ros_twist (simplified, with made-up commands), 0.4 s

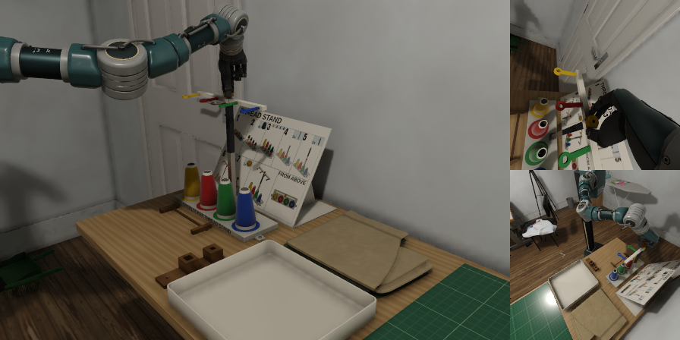R 629 -484 1148, 2 -1 -100, 88 48 1, 21, tips 14 29 124, 24 65 125, 6 66 125, -10 41 64, -21 39 58. Base. Camera -474 -1095 1384, 84 41 -35, 43 -90 -2

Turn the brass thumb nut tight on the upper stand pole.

twist: {linear: {x: -0.001, y: 0.003, z: 0.003}, angular: {x: 0.05, y: -0.02, z: -1.73}}
gripper: {position: 0.006}
thumb: {thumb_x: 0.001, thumb_y: 0.003, thumb_z: -0.002}
index: {index_x: 0.000, index_y: -0.002, index_z: 0.000}
middle: {middle_x: 0.000, middle_y: -0.003, middle_z: -0.002}
ring: {ring_x: 0.000, ring_y: 0.000, ring_z: -0.010}
little: {little_x: 0.002, little_y: 0.000, little_z: -0.006}
cmd_vel: {linear: {x: 0.000, y: 0.000}, angular: {z: 0.000}}
